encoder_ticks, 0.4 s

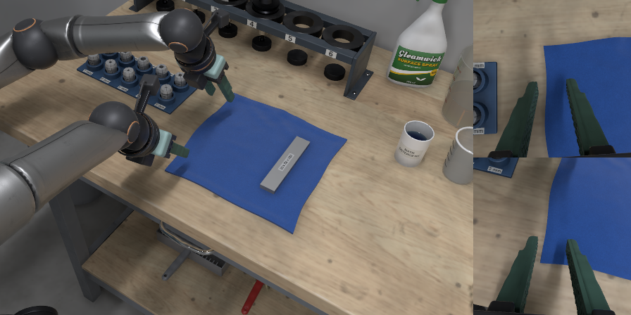R joints 135 -11 -132 72 -30 32 1, 524 164 57, 39 49 -78, 80 -59 3, 34. L joints 102 27 -82 57 65 -96 -106, 641 295 61, 36 31 -88, 73 -68 6, 34. Torso joints 192. Camera 458 -460 720, 19 65 -74, 97 -24 5
3583,1924,551,2866,1703,2416,2056,34,3209,2357,1112,2700,2788,952,837,34,192

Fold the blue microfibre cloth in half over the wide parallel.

3585,1904,540,2878,1657,2383,2189,34,3204,2317,1086,2648,2766,954,808,34,193
